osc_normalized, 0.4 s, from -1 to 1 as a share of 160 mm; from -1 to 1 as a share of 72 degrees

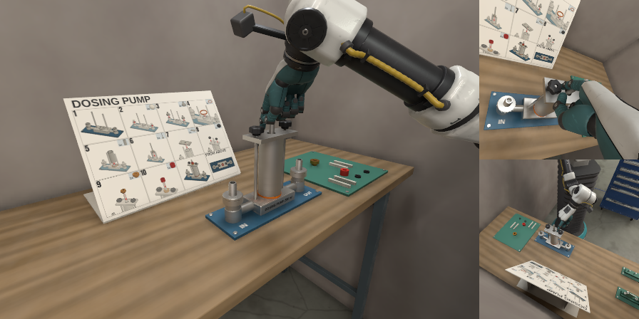R 522 -284 1027, -1 4 -100, 28 -96 -4, 0, tips 32 78 95, 29 119 117, 5 40 64, -10 38 59, -22 37 54. Base. Camera 542 183 1133, 11 -94 -33, -99 -12 -1

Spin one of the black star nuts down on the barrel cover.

[0.079, 0.104, -0.002, 0.000, 0.000, 0.000, 1.00, 0.000, 0.000, 0.000, -0.016, -0.025, 0.008, 0.000, 0.000, 0.000, 0.000, 0.000, 0.000, 0.000, 0.000, 0.000, -0.003, 0.000, 0.000]
